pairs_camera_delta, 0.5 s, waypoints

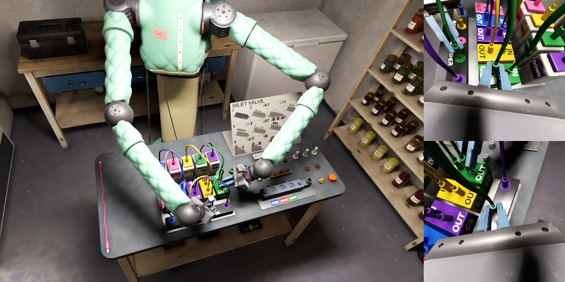R -4 296 1246, 42 7 91, 74 55 -38, 13. L 47 199 1297, -85 37 36, -5 -76 65, 13. Base. Camera 1210, 8 -65 -76

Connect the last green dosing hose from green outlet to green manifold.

R: position x=+1 y=+4 z=+2 rotation rx=-0.6 ry=-0.2 rz=+0.3 grip=-13 | L: position x=-1 y=+2 z=+4 rotation rx=+0.1 ry=+0.6 rz=-0.7 grip=-13 | base forward=+0 left=+0 turn_left=+0.0
